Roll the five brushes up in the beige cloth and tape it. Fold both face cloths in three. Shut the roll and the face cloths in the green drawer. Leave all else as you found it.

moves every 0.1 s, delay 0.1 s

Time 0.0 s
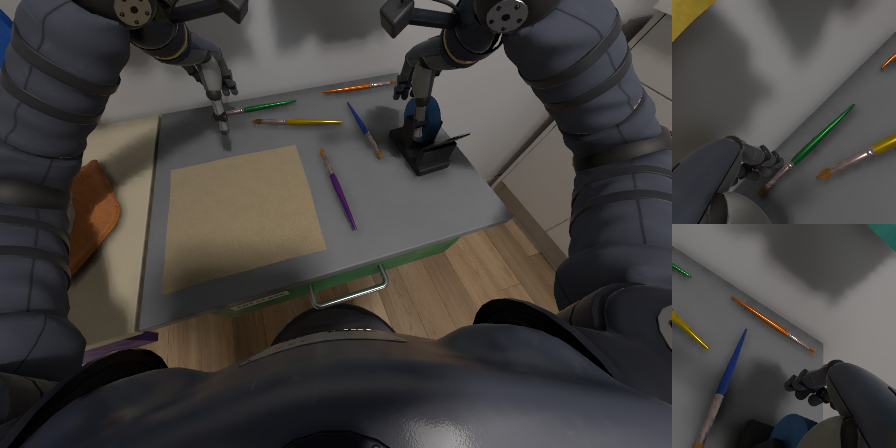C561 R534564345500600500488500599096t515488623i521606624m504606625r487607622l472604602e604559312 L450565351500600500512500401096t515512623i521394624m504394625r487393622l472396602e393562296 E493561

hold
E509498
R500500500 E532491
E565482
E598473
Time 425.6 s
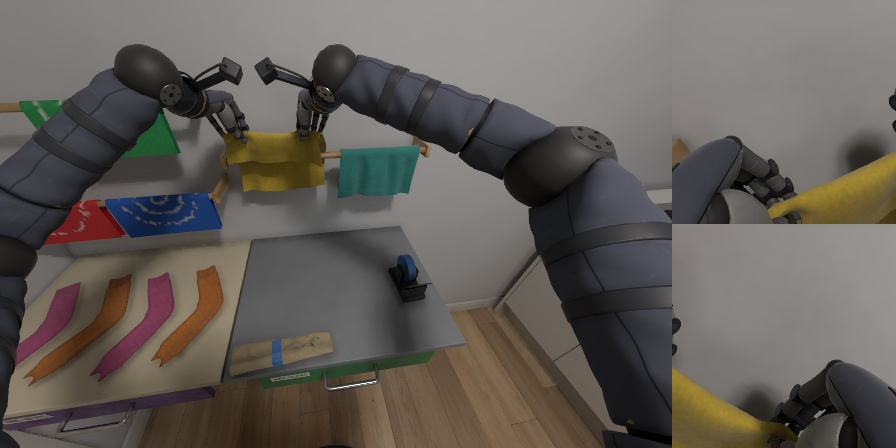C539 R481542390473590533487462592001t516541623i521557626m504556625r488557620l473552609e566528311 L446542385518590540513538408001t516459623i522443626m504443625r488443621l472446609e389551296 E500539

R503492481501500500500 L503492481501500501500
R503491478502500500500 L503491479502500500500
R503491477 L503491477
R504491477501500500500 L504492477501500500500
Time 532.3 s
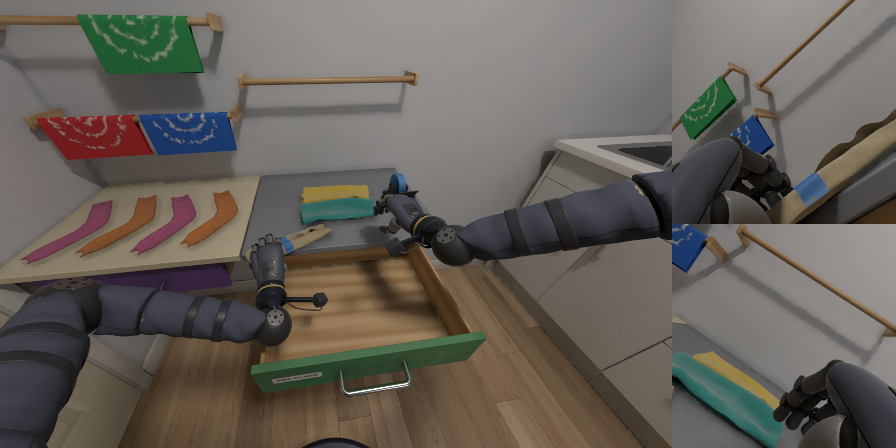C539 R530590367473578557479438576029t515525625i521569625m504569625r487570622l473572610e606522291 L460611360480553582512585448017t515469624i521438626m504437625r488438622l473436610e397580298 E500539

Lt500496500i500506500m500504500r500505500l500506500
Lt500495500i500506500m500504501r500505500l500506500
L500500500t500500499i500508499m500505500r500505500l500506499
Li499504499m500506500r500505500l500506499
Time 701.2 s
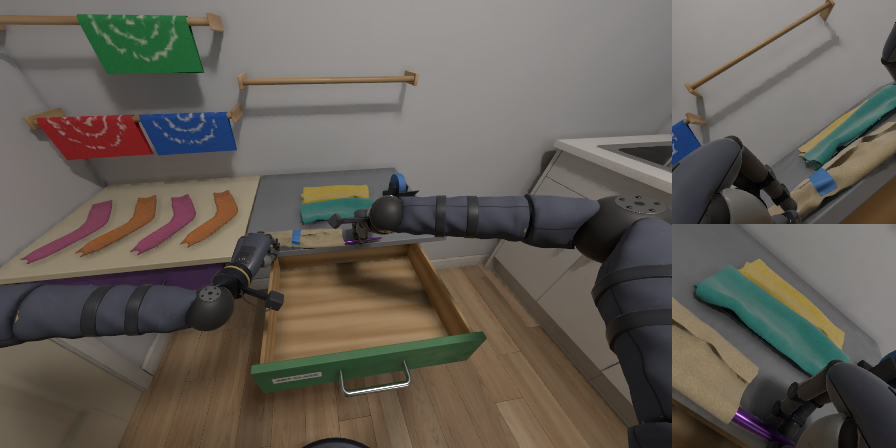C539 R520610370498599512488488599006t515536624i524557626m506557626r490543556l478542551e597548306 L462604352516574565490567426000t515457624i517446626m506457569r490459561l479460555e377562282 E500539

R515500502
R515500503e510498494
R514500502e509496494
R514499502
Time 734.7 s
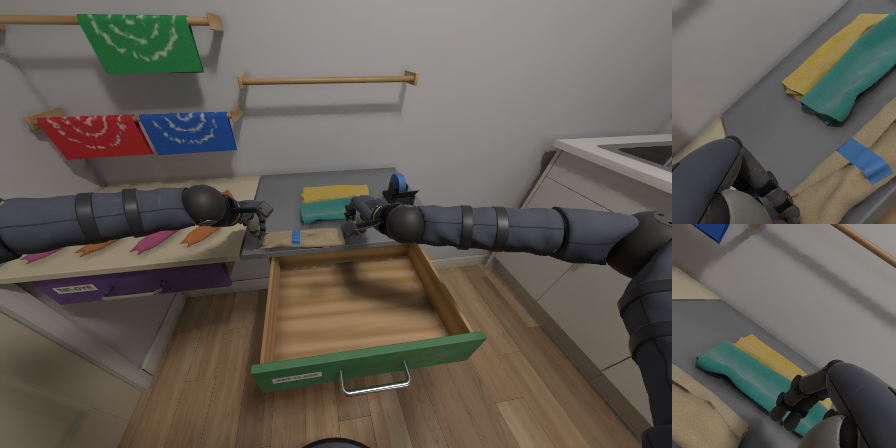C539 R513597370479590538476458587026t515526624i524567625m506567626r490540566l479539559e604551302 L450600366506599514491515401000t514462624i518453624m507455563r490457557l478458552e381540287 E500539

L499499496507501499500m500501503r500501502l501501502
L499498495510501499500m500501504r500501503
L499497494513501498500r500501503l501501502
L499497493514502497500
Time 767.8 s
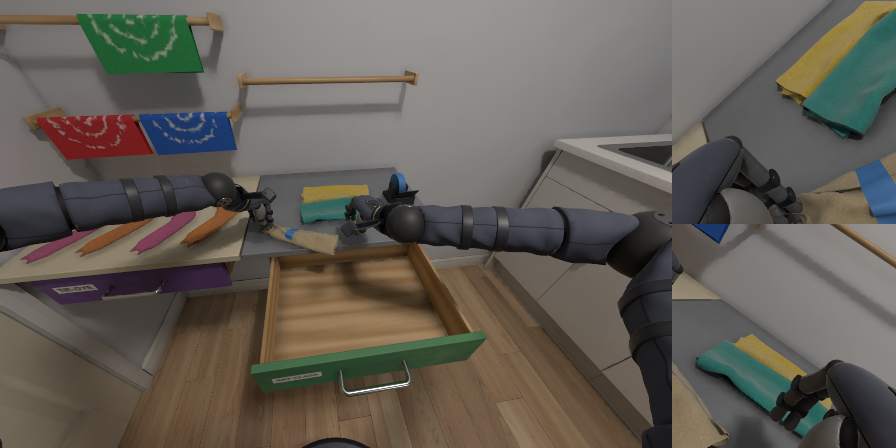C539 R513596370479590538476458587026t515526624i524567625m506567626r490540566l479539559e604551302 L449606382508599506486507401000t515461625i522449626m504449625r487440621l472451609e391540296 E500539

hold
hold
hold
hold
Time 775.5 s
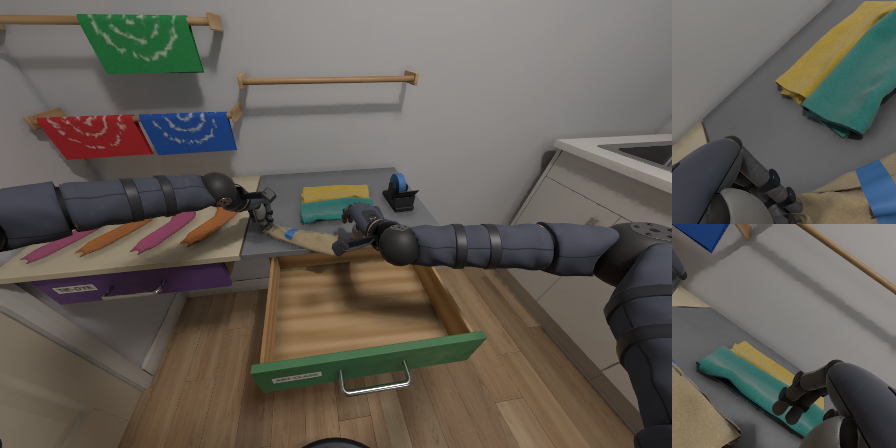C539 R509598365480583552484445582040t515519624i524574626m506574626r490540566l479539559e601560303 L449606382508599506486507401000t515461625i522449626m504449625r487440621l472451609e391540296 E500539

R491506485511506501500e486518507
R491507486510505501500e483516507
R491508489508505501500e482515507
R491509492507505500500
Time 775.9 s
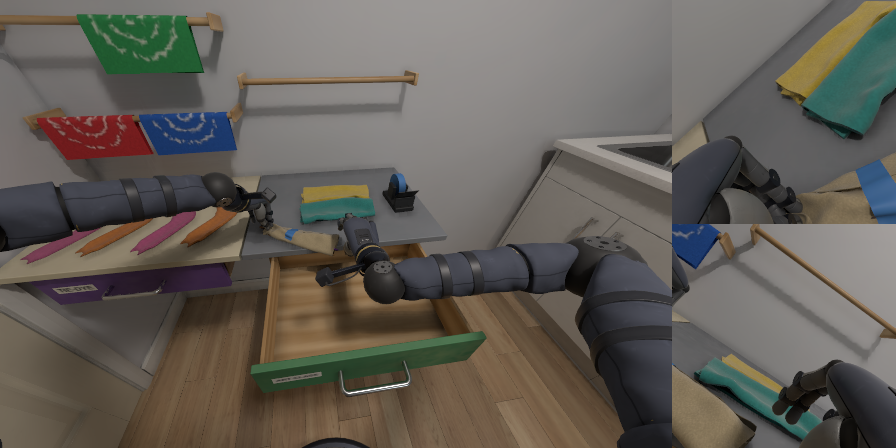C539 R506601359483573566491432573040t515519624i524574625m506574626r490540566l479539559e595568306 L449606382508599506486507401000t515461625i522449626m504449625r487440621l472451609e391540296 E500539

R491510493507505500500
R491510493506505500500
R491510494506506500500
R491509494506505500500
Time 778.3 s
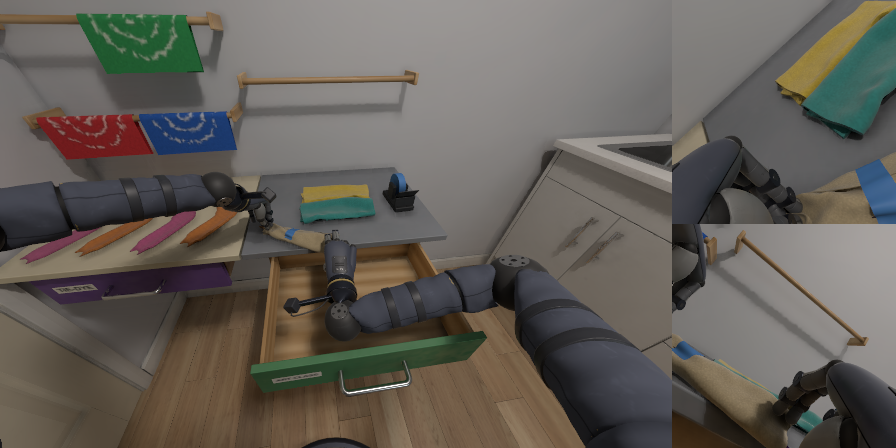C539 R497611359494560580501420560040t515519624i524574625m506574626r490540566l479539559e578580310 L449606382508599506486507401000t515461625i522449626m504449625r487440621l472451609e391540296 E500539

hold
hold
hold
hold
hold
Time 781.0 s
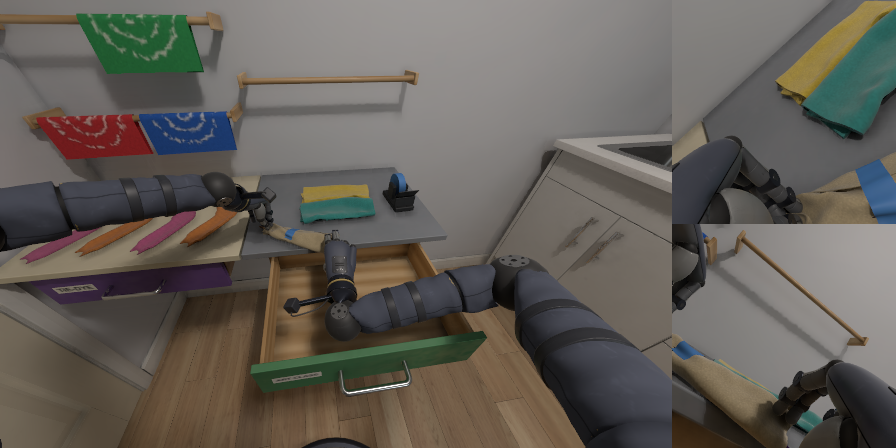C539 R497611359494560580501420560040t515519624i524574625m506574626r490540566l479539559e578580310 L449606382508599506486507401000t515461625i522449626m504449625r487440621l472451609e391540296 E500539

hold
hold
hold
hold
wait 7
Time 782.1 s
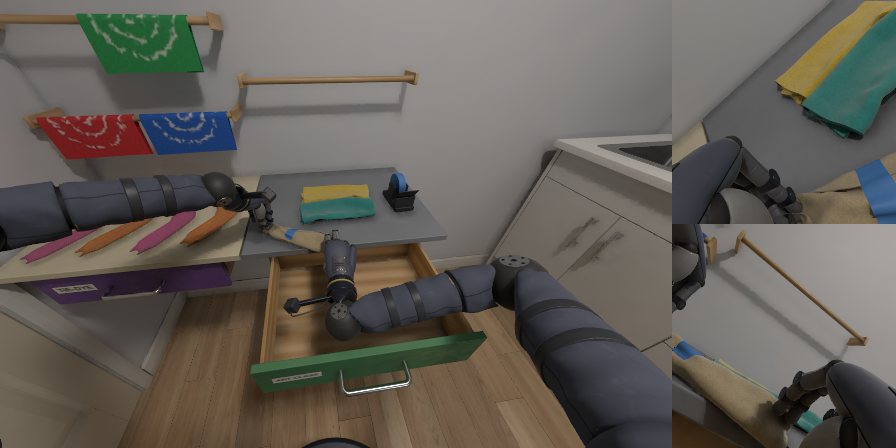C539 R497611359494560580501420560040t515519624i524574625m506574626r490540566l479539559e578580310 L449606382508599506486507401000t515461625i522449626m504449625r487440621l472451609e391540296 E500539

hold
hold
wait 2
Rt500505500i500495500m500494500
hold
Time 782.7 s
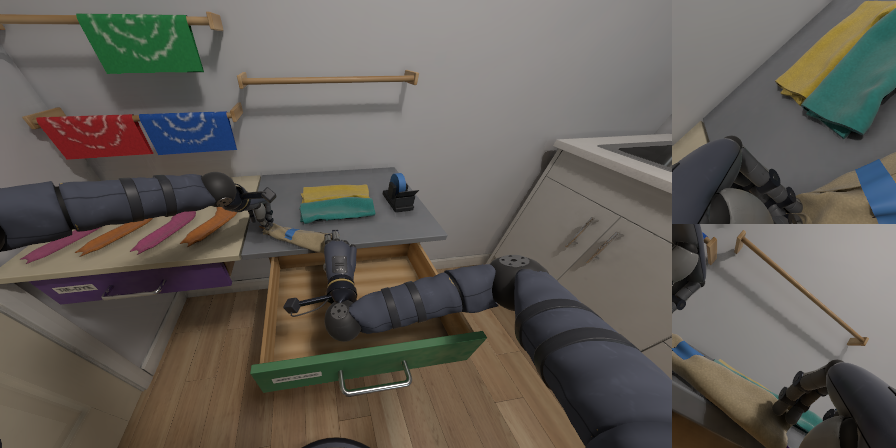C539 R497611359494560580501420560038t515520624i524573626m506573626r490540566l479539559e578580310 L449606382508599506486507401000t515461625i522449626m504449625r487440621l472451609e391540296 E500539

Ri500495500m500494500
Rt500504500i500494500m500494500
Ri500494500m500494500
Rt500503501i500494500m500494500
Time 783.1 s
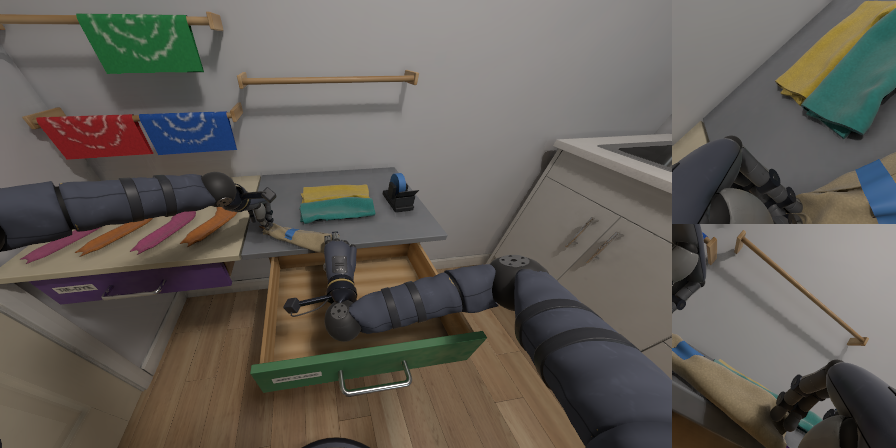C539 R497611359494560580501420560024t515526624i524565626m506565626r490540566l479539559e578580310 L449606382508599506486507401000t515461625i522449626m504449625r487440621l472451609e391540296 E500539

Rt500503501i500494500m500494500
Rt500504500i500494500m500494500
Rt500506500i500494500m500494500
Rt500507500i500494500m500494500
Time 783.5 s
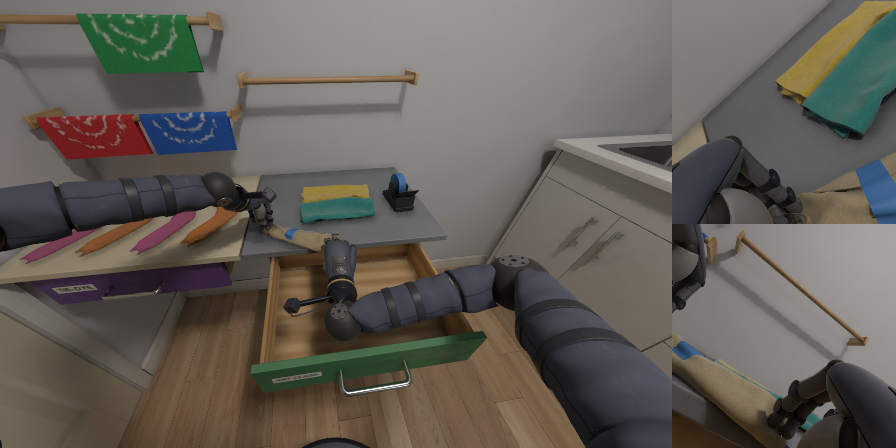C539 R497611359494560580501420560013t515530625i524558626m506557626r490540566l479539559e578580310 L449606382508599506486507401000t515461625i522449626m504449625r487440621l472451609e391540296 E500539

Rt500506500i500494500m500494500
Rt500507499i500493499m500494499
Rt500508499i499492498m500493499
Rt500503499m500494499
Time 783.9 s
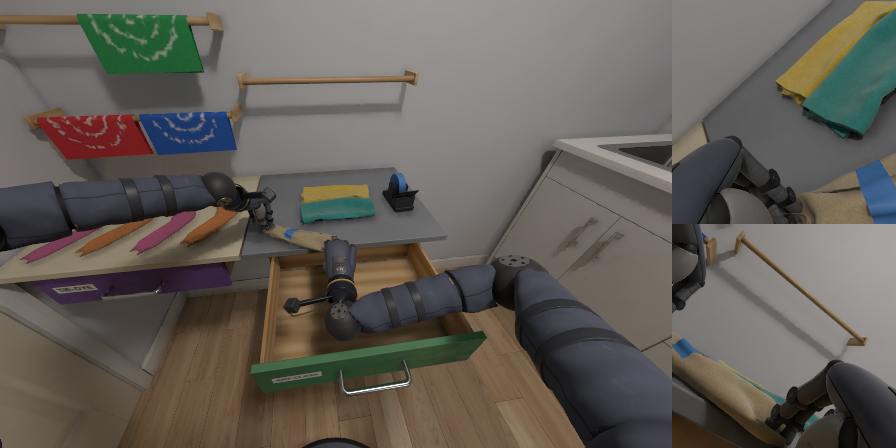C539 R497610359494560580501420560004t515533626i525554626m507550626r490540566l479539559e578580310 L449606382508599506486507401000t515461625i522449626m504449625r487440621l472451609e391540296 E500539

Rt500509498i498494498m500498499r500500499
Rt500513496i497492498m499497498r500500497l500500497
hold
Rr500500497
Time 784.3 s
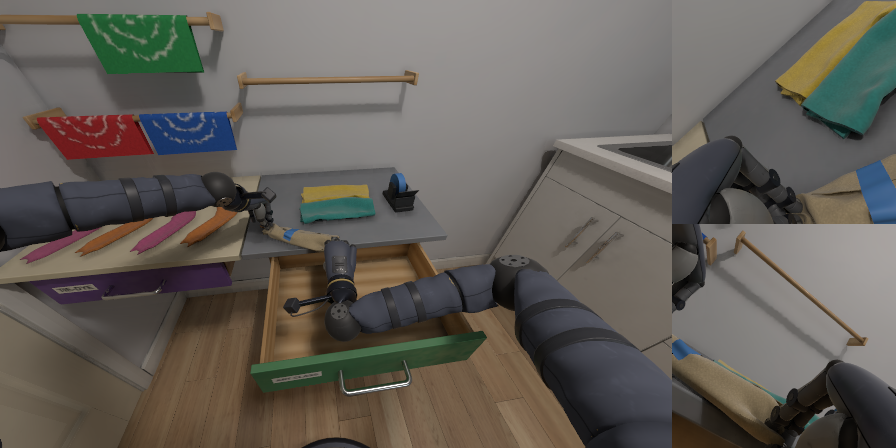C539 R497611359494560580501420560002t515534625i524555627m506548625r490540564l479539557e578580310 L449606382508599506486507401000t515461625i522449626m504449625r487440621l472451609e391540296 E500539

R499500501r500500497l501501498
Rr500500497l501501498
Rr500500497l500501498
Rl500500498
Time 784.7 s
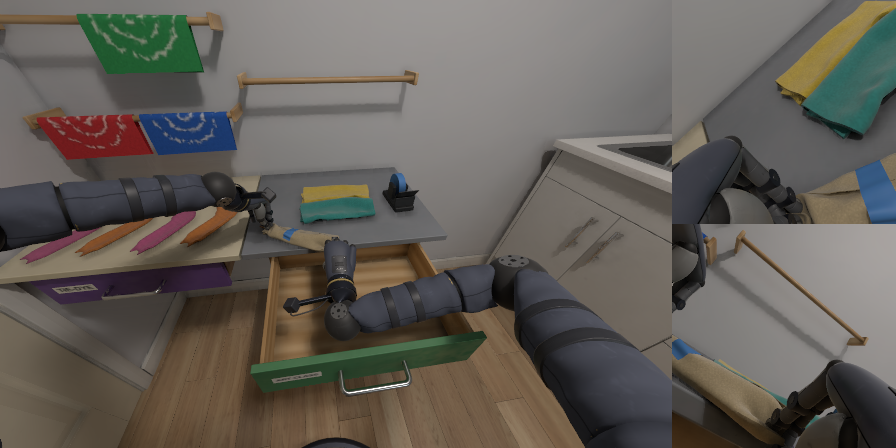C539 R497611360494560580501420560002t515534625i524554627m506548625r491540560l479540555e578580310 L449606382508599506486507401000t515461625i522449626m504449625r487440621l472451609e391540296 E500539

R499501501r500501498l500500498
Rl500501498
Rr499501499
R499500500r499501499
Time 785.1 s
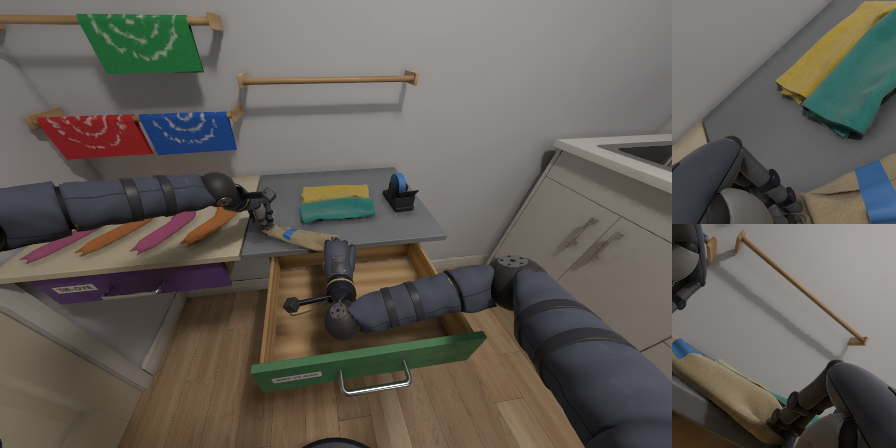C539 R497611360494560580501420560002t515534625i524554627m506548625r490541558l479541552e578580310 L449606382508599506486507401000t515461625i522449626m504449625r487440621l472451609e391540296 E500539

hold
R499500501r500501499
hold
hold
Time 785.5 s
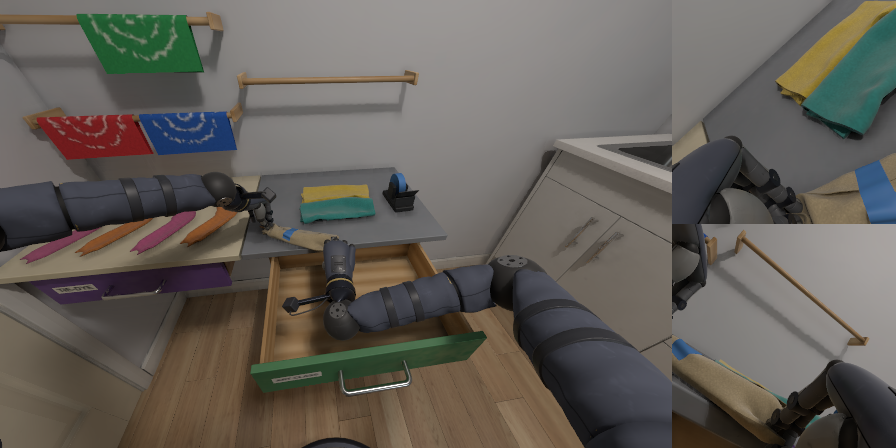C539 R497611360494560580501420560002t515534625i524554627m506548625r490542557l478541552e578580310 L449606382508599506486507401000t515461625i522449626m504449625r487440621l472451609e391540296 E500539

hold
hold
hold
hold
hold
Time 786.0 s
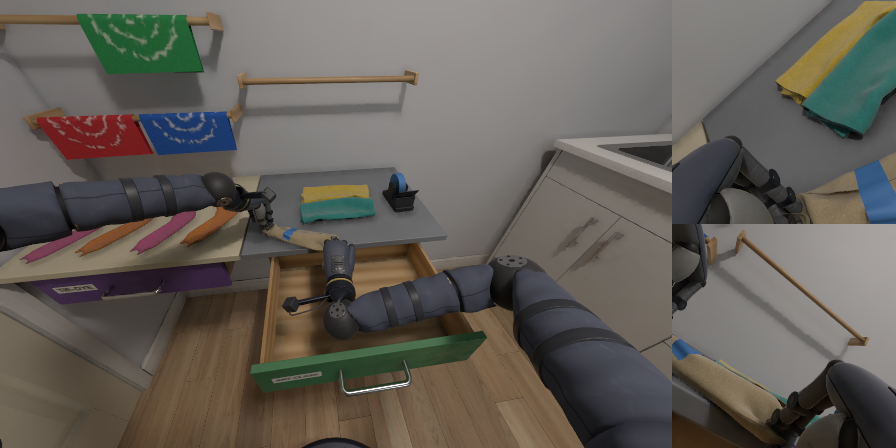C539 R497611360494560580501420560002t515534625i524554627m506548625r490542557l478541552e578580310 L449606382508599506486507401000t515461625i522449626m504449625r487440621l472451609e391540296 E500539

R500498501499499499500 L500499499501500500500
R500496501498498499500 L500497497503500500500
R501492501497498500500 L499495495505500499500
R502490502496497500500e508487501 L499494493506499499500e491498491
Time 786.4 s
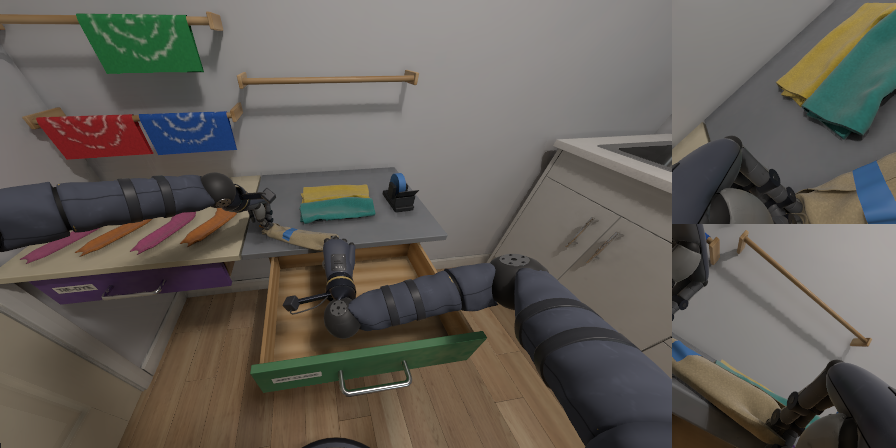C539 R497610360493562578500422562002t515534625i524554627m506548625r490542557l478541552e579579310 L449605381508599509486510401000t515461625i522449626m504449625r487440621l472451609e389540294 E500539

R502490502496496499500 L499494493507499499500e491498491
R502490502496496499500 L499494493507500499500
R502491505495496500500 L499494491507500499500
R503491508494495500500 L500494490508500499500
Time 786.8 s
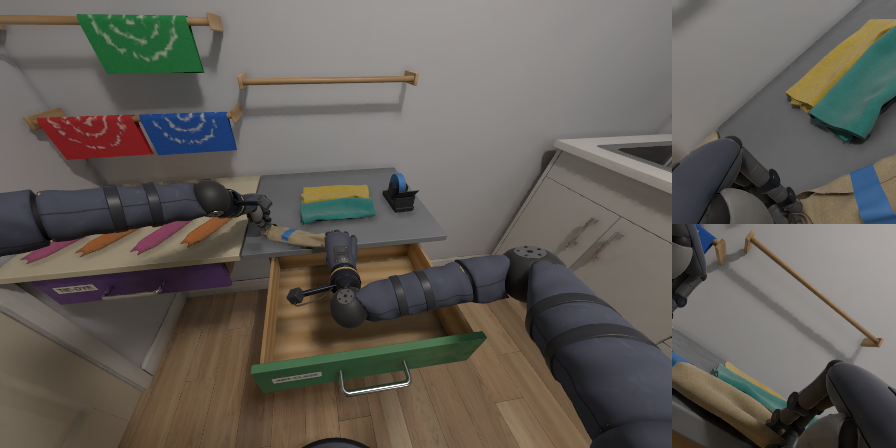C539 R497606361489567574496426567001t515534625i524553627m506548625r490542557l478541552e583573310 L449602379510598519487521403000t515461625i522449626m504449625r487440621l472451609e384540290 E500539

R503492509494493499500 L501496489508500499500
R504492509494493499500 L501496488508500499500
R504493510493493499500 L501495488508500499500
R503493510493493499500t501510498 L500495488508500499500
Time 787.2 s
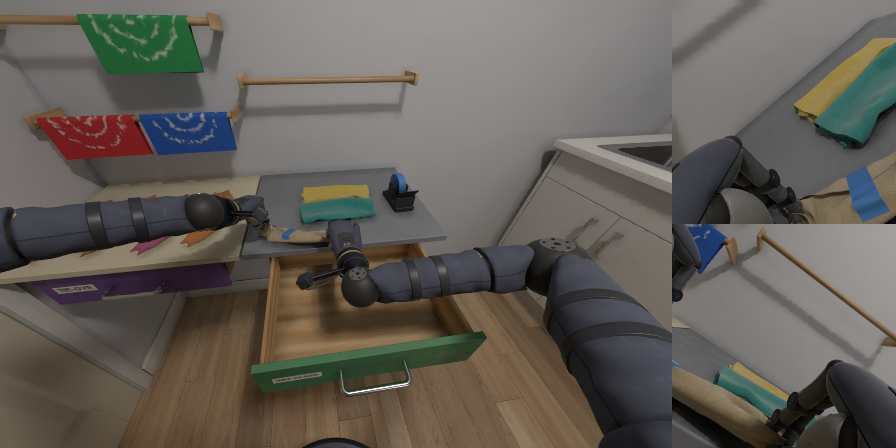C539 R498603365483573566489432573001t515535625i524553626m506548625r490542557l478541552e590567309 L449600374511594531488532406000t515461625i522449626m504449625r487440621l472451609e379544285 E500539

R503492510494493500500i499494498m500499499r500500501l500500501e511483497 L500495488508500499500
R504492509494494500500t500508498r500500502l500499502 L501495489508500499500
R503493508495495500500t500509497 L501496491507500499500
R502495506496496500500r500500502 L501498493505501499500
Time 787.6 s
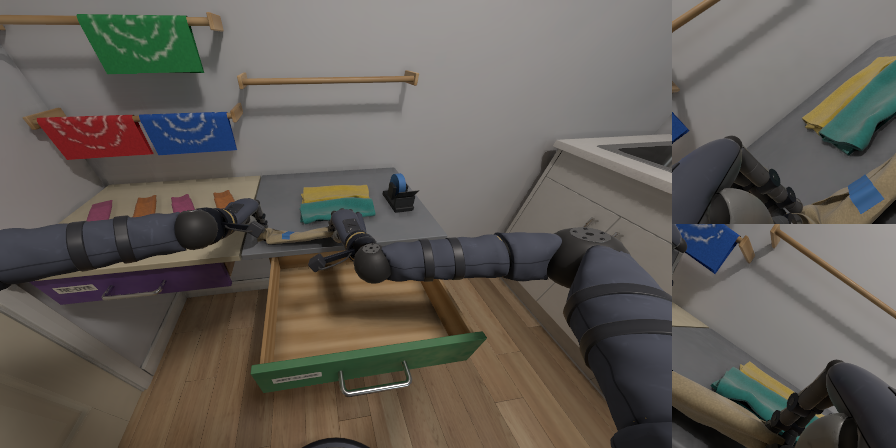C539 R500600369478579557482439577001t515534626i524552626m506548625r490542559l478541553e594561307 L450598370512590542488544411000t515461625i522449626m504449625r487440621l472451609e376548281 E500539

R501497503498497500500m500498500l501500501 L500498496
R501499501 L500499498501500500500
hold
hold
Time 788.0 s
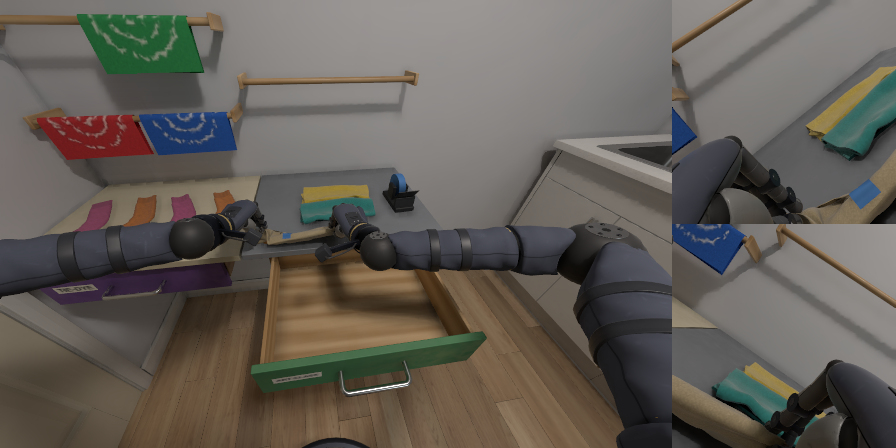C539 R500599370476580554479441578001t515534625i524551626m506548625r490542560l479540555e595560307 L450597368513588546488547413000t515461625i522449626m504449625r487440621l472451609e375549280 E500539

hold
hold
hold
hold
Rr500499500
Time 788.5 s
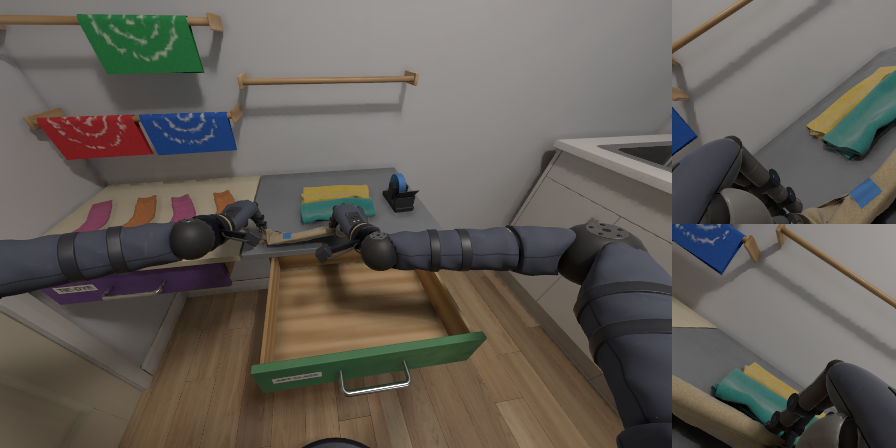C539 R500599370476580554479441578001t515534625i524551626m506548625r490541560l479540555e595560307 L450597368513588546488547413000t515461625i522449626m504449625r487440621l472451609e375549280 E500539

hold
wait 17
R500499500
R501498500498500499500 L500498499499500500500
R501497501496500498500 L499495497497500500500
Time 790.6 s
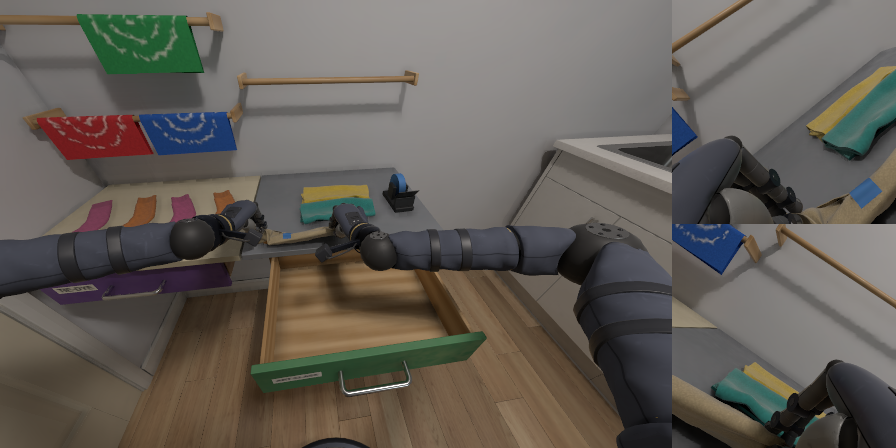C539 R500599370476581553479442579001t515534625i524551626m506548625r490541560l479540555e595559307 L450597368513588545488546412000t515461625i522449626m504449625r487440621l472451609e375549280 E500539

R502496501495500498500 L499493496497500500500
R502495501494500498500 L499492495497500500500e499489497
R503495502493500498500 L499492495496500501500
R502495502493500498500 L499491496496500501500
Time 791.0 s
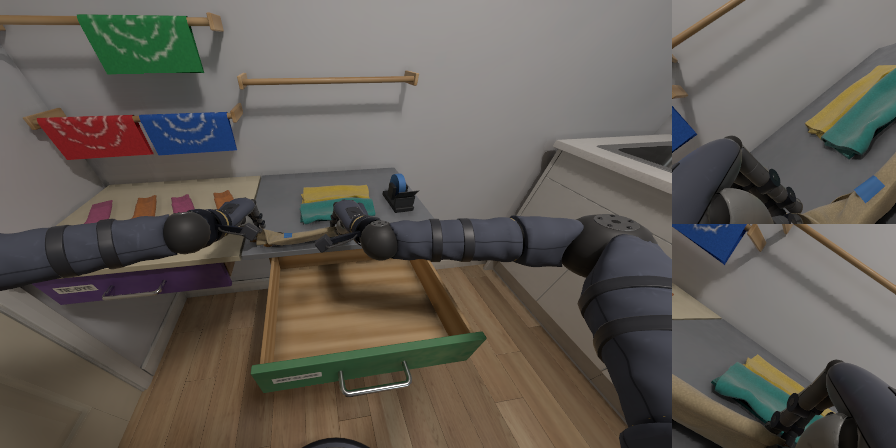C539 R501598371479586546477450584001t515534625i524551626m506548625r490541560l479540555e595555307 L449594366512591540488542410000t515461625i522449626m504449625r487440621l472451609e375545279 E500539

R502495501494500499500 L499493496496500501500
R501495501495500499500 L499494497497500500500
L499497498498500500500
R500499500
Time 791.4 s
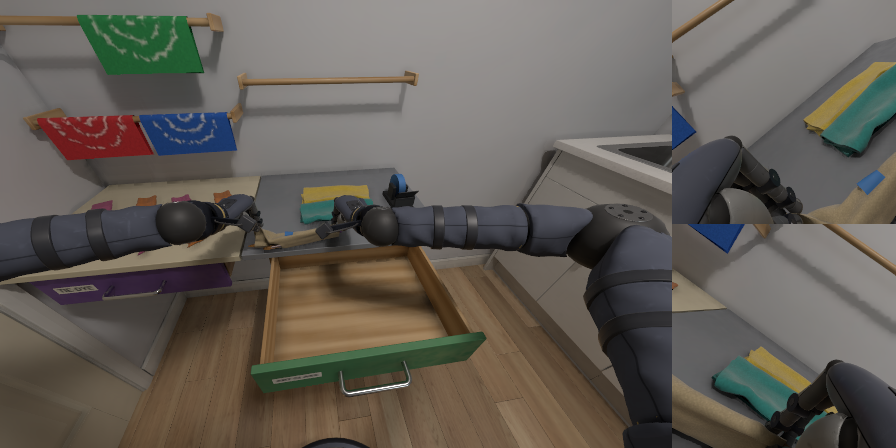C539 R502596371480590540477456587001t515534625i524551626m506548625r490541560l479540555e594551307 L449592365512592536488538408000t515461625i522449626m504449625r487440621l472451609e375543278 E500539

hold
hold
hold
hold
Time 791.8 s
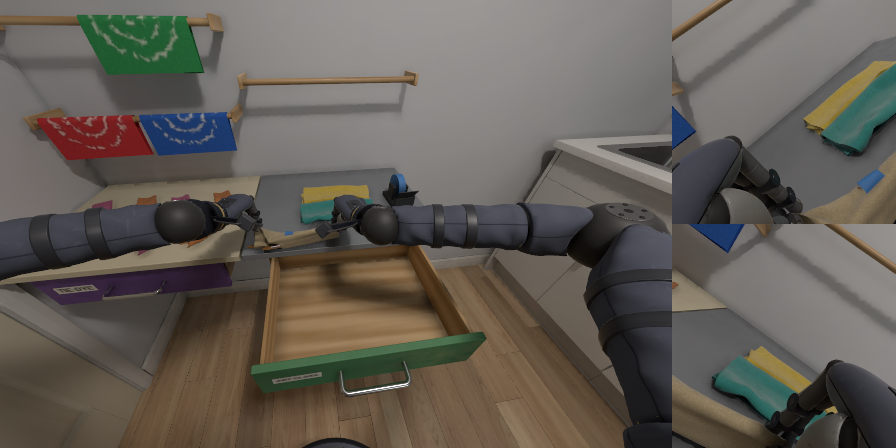C539 R502596371480590540477456587001t515534625i524551626m506548625r490541560l479540555e594551307 L448592365512593536488537408000t515461625i522449626m504449625r487440621l472451609e375543278 E500539

hold
hold
hold
hold
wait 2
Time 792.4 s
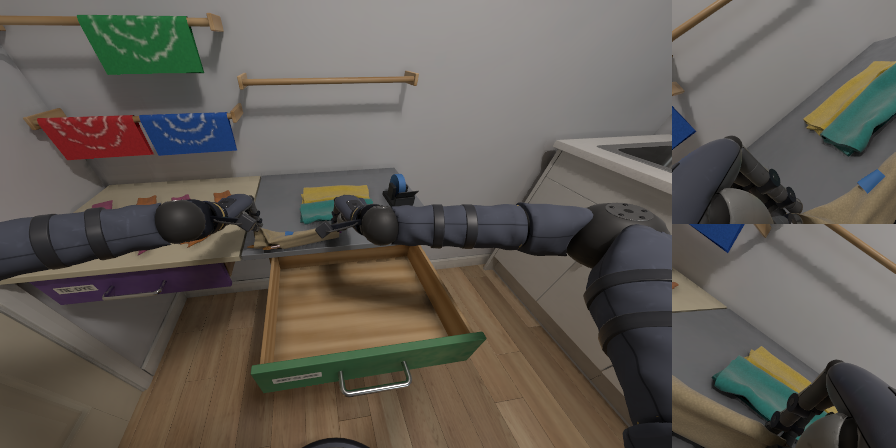C539 R502596371480590540477456587001t515534625i524551626m506548625r490541560l479540555e594551307 L449592365512593536488537408000t515461625i522449626m504449625r487440621l472451609e375543278 E500539

hold
hold
hold
hold
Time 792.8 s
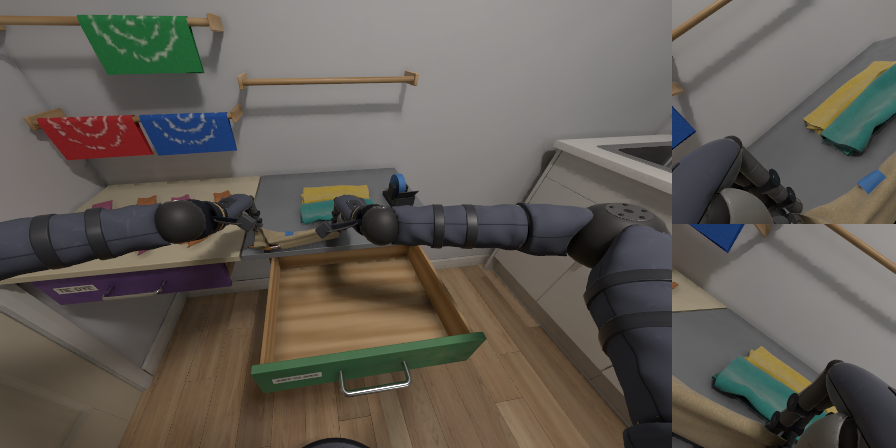C539 R502596371480590540477456587001t515534625i524551626m506548625r490541560l479540555e594551307 L449592365512593536488537408000t515461625i522449626m504449625r487440621l472451609e375543278 E500539

hold
hold
hold
hold
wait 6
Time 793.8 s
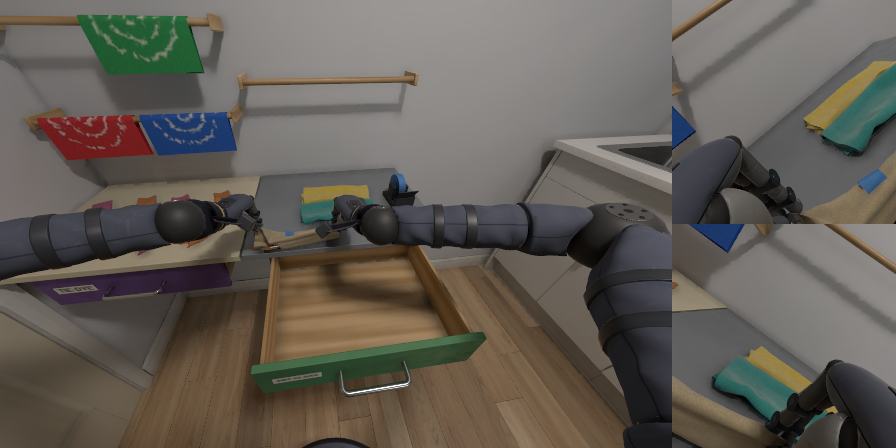C539 R502596371480590540477456587001t515534625i524551626m506548625r490541560l479540555e594551307 L449592365512593536488537408000t515461625i522449626m504449625r487440621l472451609e375543278 E500539

hold
hold
hold
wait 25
R500501501499500500500 L500500501499500500500
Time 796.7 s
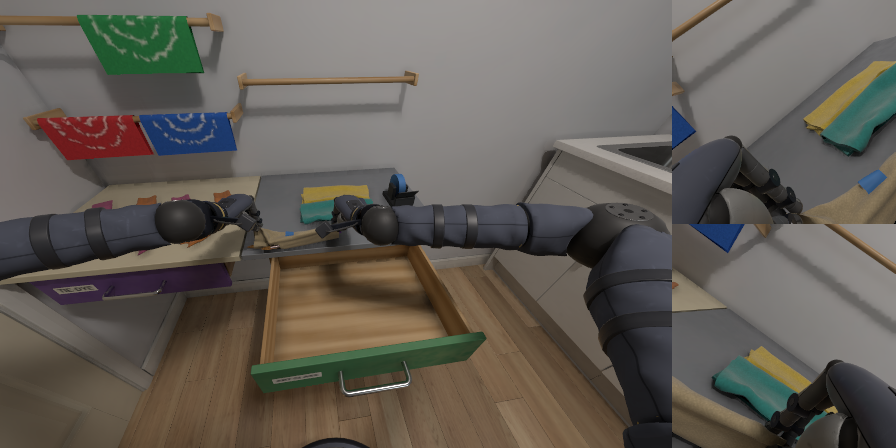C539 R502596371480590540477456587001t515534625i524551626m506548625r490541560l479540555e594551307 L449592365512593536488537408000t515461625i522449626m504449625r487440621l472451609e375543278 E500539

R500502504497500499500 L500501503498500500500
R500503506495499498500 L500503506498500500500
R499504506495499498500e495493502 L499504507497500501500
R499504507495500499500e492492503 L499504506497500501500
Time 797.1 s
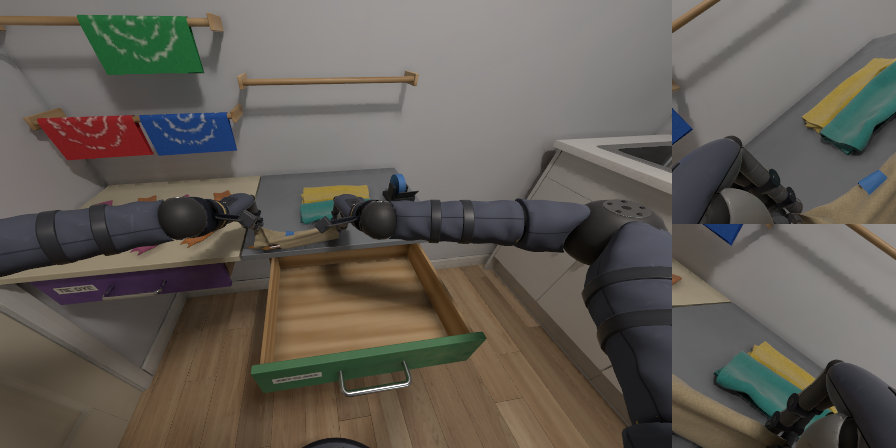C539 R502598373482592534475462589001t515534625i524551626m506548625r490541560l479540555e593550308 L448593367511594533487534407000t515461625i522449626m504449625r487440621l472451609e376542280 E500539

R499503507495500499500 L499504506497500500500
R499503506495500498500 L499504506497500500500
R499504506494500498500 L499504507497500501500
R500504507494500498500 L500504506496500501500
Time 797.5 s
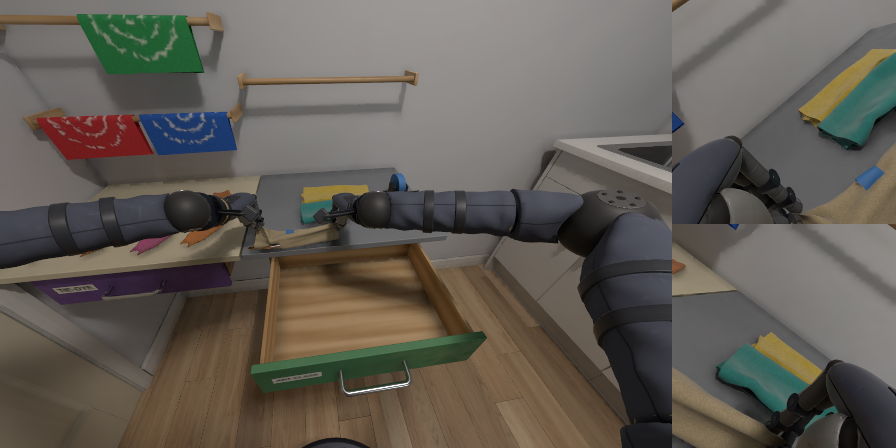C539 R501599375484595527475470592001t515534625i524551626m506548625r490541560l479540555e590547309 L448595370511595528487530405000t515461625i522449626m504449625r487440621l472451609e378541282 E500539

R499504507495500499500 L500504506496500500500
R499504506495500499500 L500505506497500500500
R499504505495500498500 L499506505497500501500
R499504506495500498500 L499505505496500501500
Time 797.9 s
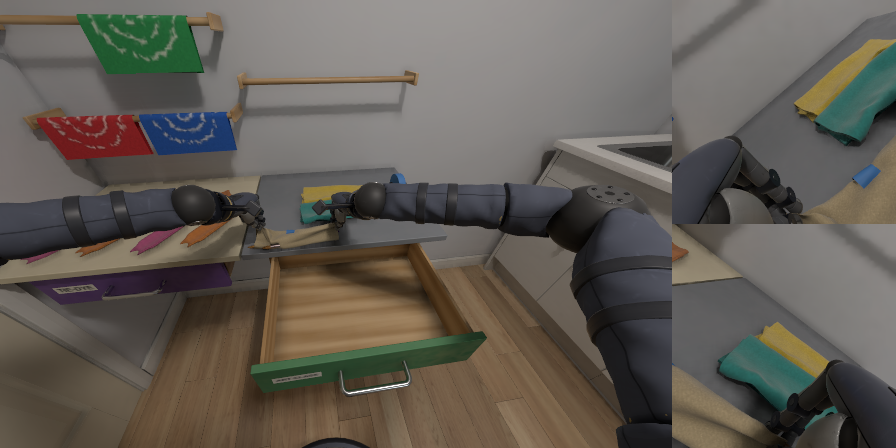C539 R501601378486597519474478594001t515534625i524551626m506548625r490541560l479540555e586546311 L448597372510597523487524404000t515461625i522449626m504449625r487440621l472451609e380540285 E500539

R499504506495500499500 L500505505496500500500
R500504506495500499500 L500505505497500500500
R499504506495500498500 L500506505497500501500e506495506
R499504506495500498500 L500506505497500501500
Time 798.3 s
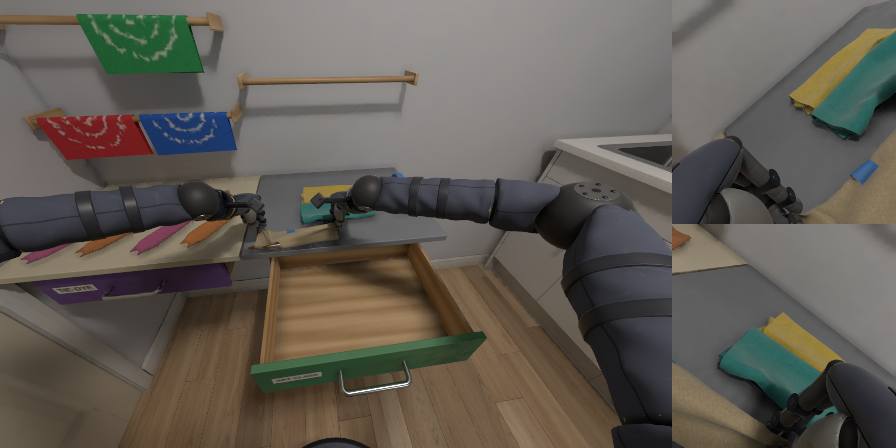C539 R501603380488599511474486596000t514534625i524551626m506548625r490541560l479540555e583546312 L448600374509598518487519403000t515461625i522449626m504449625r487440621l472451609e382539287 E500539

R499504505495500499500 L500505505497500500500
R499503505496500499500 L499505505497500500500
R500502504497500499500 L500503504497500501500
R500501502
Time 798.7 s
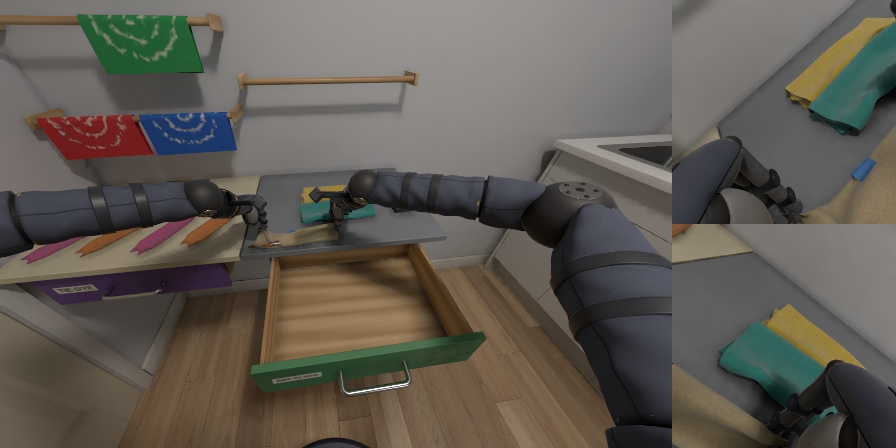C539 R500605382489599505474493596000t514534625i524551626m506548626r490541560l479540555e580546313 L448602376509599513487514402000t515461625i522449626m504449625r487440621l472451609e384539290 E500539

hold
hold
hold
hold
